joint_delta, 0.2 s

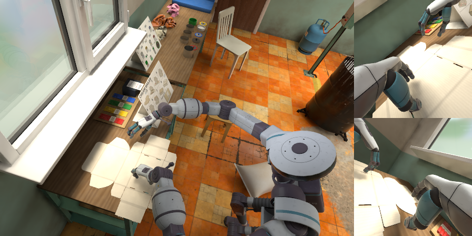R joints 99 43 -60 79 101 -33 -36, 961 -155 79, 35 38 -86, 57 64 51, 69, tips 22 13 153, 30 102 155, 6 103 154. L joints 128 45 -99 107 57 -58 59, 808 99 58, 0 -1 -100, -97 26 -1, 68, tips 22 -14 153, 30 -102 155, 6 -102 154. Torso joints 270. Base. Camera 629 639 1328, 8 -64 -77, -95 -27 13

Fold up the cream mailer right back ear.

R467470552449594441347499t500500500i500500500m500500500 L486492489500488503516499t500500500i500500500m500500500 T498 B500500500
